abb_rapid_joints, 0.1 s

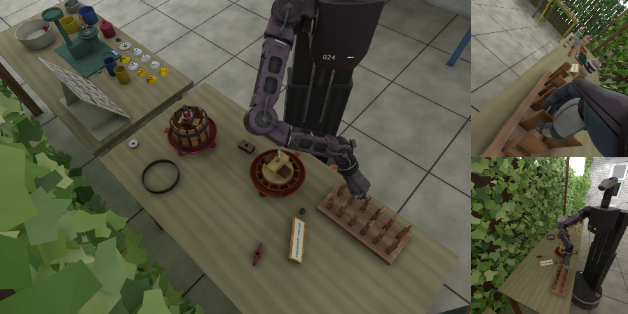R joints 59 18 -105 97 24 -47 55, 404 95 103, 0 0 -100, 64 77 0, 18, tips 13 23 105, 20 53 105, 5 53 105, -8 34 55, -18 33 50. Torso joints 808. Base. Camera 916 -205 1082, -54 -10 -83, -9 99 -7
MoveAbsJ [58.8,17.7,-104.9,97.5,24.4,-46.6,55.3], vmax, fine, tool0;
g_MoveTo 17.9;
Set_thumb [12.8,22.9,104.6];
Set_index [20.2,53.4,105.3];
Set_middle [5.0,53.4,105.1];
Set_ring [-8.4,33.9,55.0];
Set_little [-18.1,32.7,50.1];
Set_torso [808.2];
Set_base [0.0,0.0,0.0];

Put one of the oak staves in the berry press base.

MoveAbsJ [58.2,17.5,-104.9,96.6,23.9,-46.1,55.2], vmax, fine, tool0;
g_MoveTo 9.2;
Set_thumb [12.8,27.9,104.6];
Set_index [20.2,48.4,105.4];
Set_middle [5.0,48.4,105.1];
Set_ring [-8.5,34.3,54.5];
Set_little [-17.7,32.5,49.4];
Set_base [-0.1,0.0,0.0];
